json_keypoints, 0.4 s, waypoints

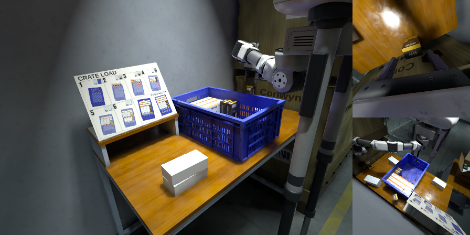R 699 -481 1000, 0 0 -100, 97 -25 0, 80. Base. Camera -65 770 1327, 75 -54 -39, -61 -79 -9
{"arm": {"points": [699.5, -481.3, 1120.2, 650.7, -468.7, 1000.3, 747.9, -493.6, 1000.1]}, "base": [0.0, 0.0, 0.000]}

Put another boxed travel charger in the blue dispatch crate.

{"arm": {"points": [702.1, -487.6, 1107.7, 652.6, -479.1, 987.8, 751.6, -495.7, 987.7]}, "base": [0.1, 0.0, 0.000]}
